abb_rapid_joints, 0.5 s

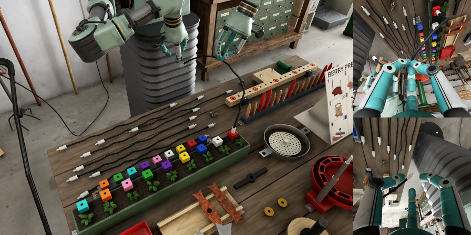R joints 87 32 -68 120 -112 122 66, 357 -86 292, -20 18 -96, -94 25 25, 37, tips 0 -26 146, 23 13 146, -23 13 146. L joints 98 27 -82 93 -98 90 53, 515 6 335, 0 -47 -88, 98 19 -10, 0, tips 0 3 147, 8 -5 148, -5 -5 148. Torso joints 370. Base. Camera 1106 -519 802, -62 36 -70, 50 86 0
T_ROB_R: MoveAbsJ [86.9,32.5,-68.0,120.4,-111.7,121.7,65.8], vmax, fine, tool0;
T_ROB_R: g_MoveTo 36.6;
T_ROB_R: Set_thumb [0.0,-26.1,146.4];
T_ROB_R: Set_index [22.8,13.4,146.3];
T_ROB_R: Set_middle [-22.9,12.9,146.3];
T_ROB_L: MoveAbsJ [98.2,27.0,-81.7,92.8,-98.0,90.0,52.9], vmax, fine, tool0;
T_ROB_L: g_MoveTo 0.0;
T_ROB_L: Set_thumb [0.0,3.3,146.5];
T_ROB_L: Set_index [7.9,-5.4,147.6];
T_ROB_L: Set_middle [-5.4,-4.8,147.5];
Set_torso [369.9];
Set_base [0.0,0.0,0.0];

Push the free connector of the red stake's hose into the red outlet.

T_ROB_R: MoveAbsJ [88.6,23.1,-72.5,112.6,-115.2,127.1,82.8], vmax, fine, tool0;
T_ROB_R: g_MoveTo 36.8;
T_ROB_R: Set_thumb [0.0,-25.5,146.4];
T_ROB_R: Set_index [22.9,13.6,146.2];
T_ROB_R: Set_middle [-22.4,13.5,146.2];
T_ROB_L: MoveAbsJ [98.2,27.0,-81.7,92.8,-98.0,89.9,52.9], vmax, fine, tool0;
T_ROB_L: g_MoveTo 39.9;
T_ROB_L: Set_thumb [0.0,-23.4,127.0];
T_ROB_L: Set_index [-26.0,14.8,116.9];
T_ROB_L: Set_middle [26.4,15.0,116.8];
Set_base [0.1,0.0,0.0];
